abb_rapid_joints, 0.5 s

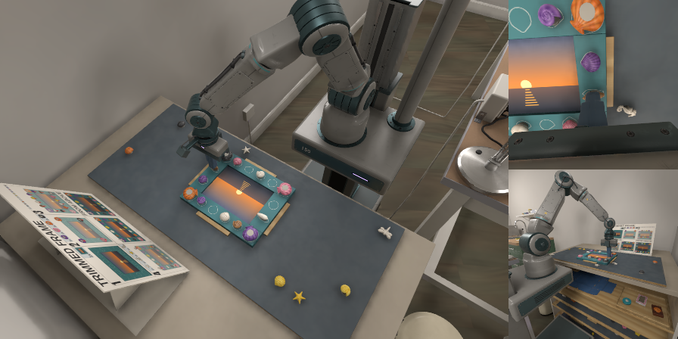R joints 1 30 -41 116 29 44 -62, 428 -252 57, 1 0 -100, 3 -100 0, 0. Torso joints 495. Base. Camera 817 228 864, -45 -37 -82, -59 81 -4
MoveAbsJ [1.4,30.4,-41.2,115.9,29.3,43.5,-62.0], vmax, fine, tool0;
g_MoveTo 0.0;
Set_torso [495.0];
Set_base [0.0,0.0,0.0];

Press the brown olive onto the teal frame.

MoveAbsJ [-0.4,29.2,-43.6,115.3,28.3,45.7,-61.5], vmax, fine, tool0;
g_MoveTo 0.5;
Set_base [0.0,0.1,0.0];
